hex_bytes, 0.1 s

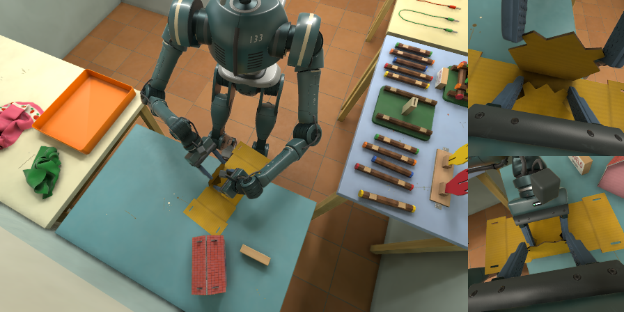R -93 834 323, 52 75 -40, -60 -2 -80, 68. L -73 923 308, -54 74 39, 59 1 80, 77. Base. Camera 945, -3 91 41, 100 3 0

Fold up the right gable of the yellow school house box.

80380980E8008008006928257FB7AA80080080054B800800800
